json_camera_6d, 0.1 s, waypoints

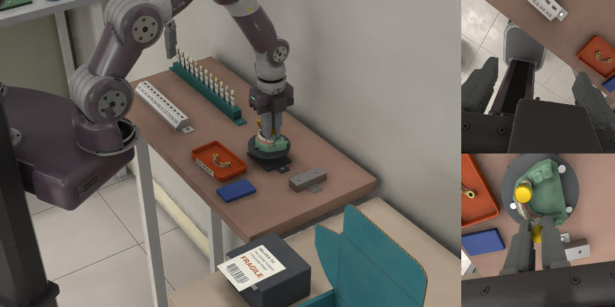R 98 -54 1737, 3 81 58, 90 -28 34, 14. L -190 -261 1779, 3 82 58, 86 27 -43, 94. Base. Camera 1061, -4 -82 -58
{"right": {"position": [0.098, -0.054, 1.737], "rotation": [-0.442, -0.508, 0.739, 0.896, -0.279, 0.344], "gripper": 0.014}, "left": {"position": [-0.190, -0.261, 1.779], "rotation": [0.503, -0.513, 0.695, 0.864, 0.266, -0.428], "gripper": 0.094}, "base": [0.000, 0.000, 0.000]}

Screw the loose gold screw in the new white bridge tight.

{"right": {"position": [0.098, -0.053, 1.736], "rotation": [-0.403, -0.519, 0.754, 0.915, -0.257, 0.312], "gripper": 0.000}, "left": {"position": [-0.189, -0.261, 1.779], "rotation": [0.503, -0.514, 0.695, 0.864, 0.265, -0.429], "gripper": 0.094}, "base": [0.000, 0.000, -0.001]}
